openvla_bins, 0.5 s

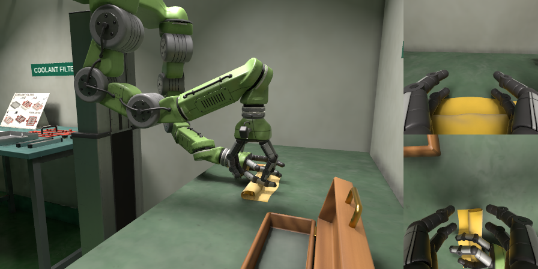R 134 103 747, 1 99 17, -91 -6 41, 55, tips 18 -36 147, 18 35 147, -18 35 147, -18 -35 147. L 232 122 871, 89 27 -37, -42 16 -90, 80, tips 18 48 147, 18 -48 147, -18 -48 146, -18 48 147. Base. Camera 311, 0 -99 -17

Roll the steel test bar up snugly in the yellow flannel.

128 128 128 128 128 128 112 128 128 128 128 128 128 128 128 128 128 128 128 166 135 112 128 128 128 162 128 128 128 128 128 128 128 128 128 128 128 128 128 128 128
